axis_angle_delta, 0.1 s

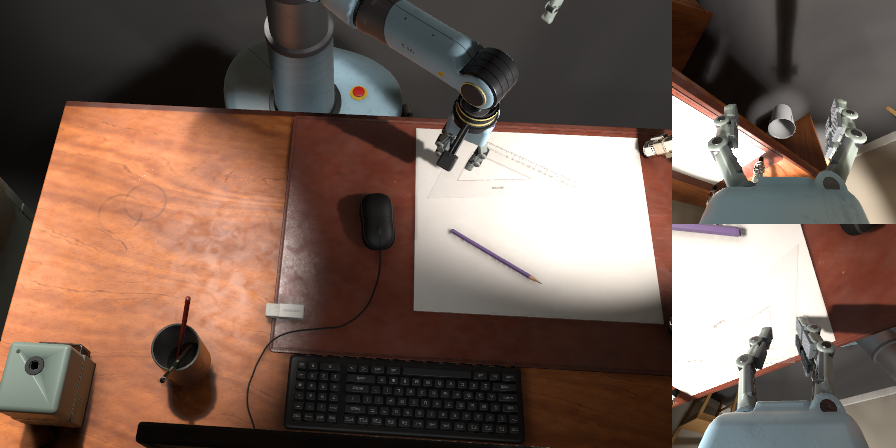R 576 -108 806, -4 -1 -100, -94 -35 4, 32. L 501 241 870, 0 0 -100, 0 100 0, 104. Camera 909 -666 1850, -33 28 -90, 66 75 -1

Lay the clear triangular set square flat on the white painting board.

right position: 1.1 1.0 -2.3; rotation: 0.04 -0.22 0.98 3.1; gripper: 0.0
left position: 0.0 0.0 0.0; rotation: -0.77 0.64 -0.06 0.1
